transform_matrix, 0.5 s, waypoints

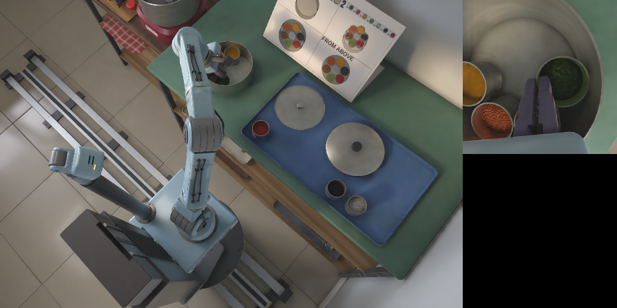R 489 231 49, 30 -42 -86, -82 -57 -1, 3. Base. Camera 54 -316 1166, 20 27 -94, 69 -73 -6
matrix: 0.485 -0.822 0.296 0.489 -0.709 -0.569 -0.417 0.231 0.512 -0.008 -0.859 0.049; gripper: 0.003
base: 0.000 0.000 0.000

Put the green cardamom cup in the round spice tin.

matrix: 0.487 -0.823 0.293 0.488 -0.708 -0.568 -0.419 0.231 0.511 -0.004 -0.859 0.048; gripper: 0.019
